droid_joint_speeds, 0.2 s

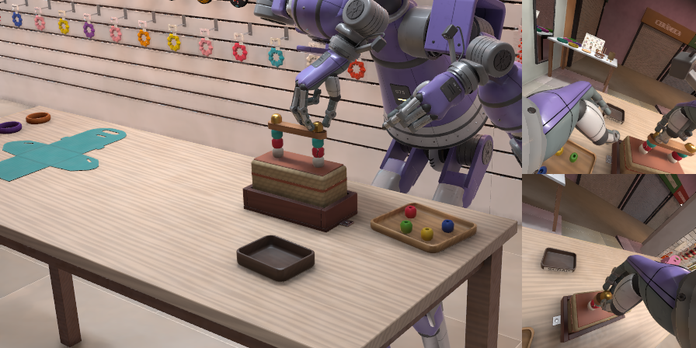R joints 144 -9 -95 71 78 -105 113, 542 111 204, 0 0 -100, 79 -62 0, 17, tips 15 32 124, 24 64 125, 6 64 125, -10 41 65. L joints 53 44 19 125 67 -84 65, 513 260 226, 30 -76 -57, -93 -37 0, 22, tips 15 -21 125, 15 -73 125, 6 -44 74, -10 -40 66. Torso joints 326. Base. Camera 1856 1077 736, -71 -60 -36, -63 77 -5

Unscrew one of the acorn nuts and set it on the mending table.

[0.00, 0.30, 0.07, 0.51, -0.18, 0.34, -0.47, 1.00, 0.005, 0.038, -0.014, 0.000, -0.012, -0.005, -0.005, -0.018, -0.004, 0.000, 0.000, -0.005, 0.00, 0.00, 0.01, -0.01, 0.00, 0.00, -0.01, 0.77, 0.000, 0.000, 0.000, 0.000, 0.000, 0.000, 0.000, 0.000, 0.000, 0.000, 0.000, 0.000, 0.000, 0.000, 0.000, 0.00]
